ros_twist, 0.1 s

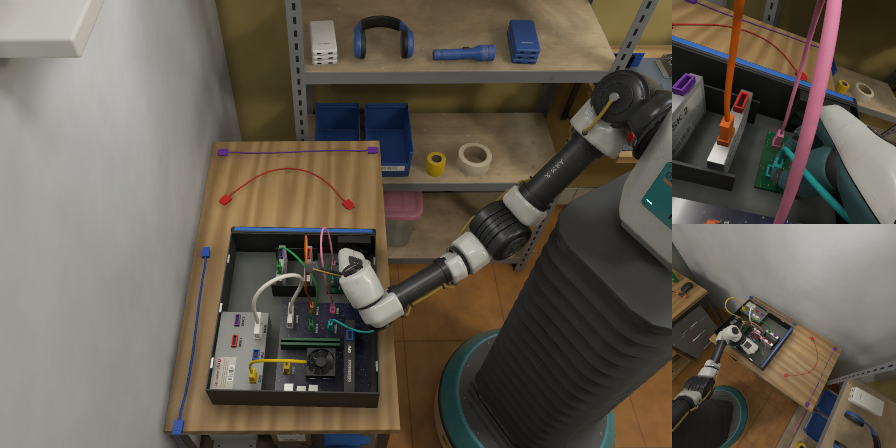R 497 -381 50, 21 -23 -95, -65 -76 4, 0, tips 14 36 125, 16 56 125, 7 45 63, -10 43 56, -22 42 51. Base. Camera 842 226 1215, -29 -52 -81, -87 50 0

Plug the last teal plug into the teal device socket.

twist: {linear: {x: 0.000, y: 0.000, z: 0.000}, angular: {x: 0.00, y: 0.00, z: 0.00}}
gripper: {position: 0.000}
thumb: {thumb_x: 0.000, thumb_y: 0.000, thumb_z: 0.000}
index: {index_x: 0.000, index_y: 0.000, index_z: 0.000}
middle: {middle_x: 0.000, middle_y: 0.000, middle_z: 0.000}
ring: {ring_x: 0.000, ring_y: 0.000, ring_z: 0.000}
little: {little_x: 0.000, little_y: 0.000, little_z: 0.000}
cmd_vel: {linear: {x: 0.000, y: 0.000}, angular: {z: 0.00}}
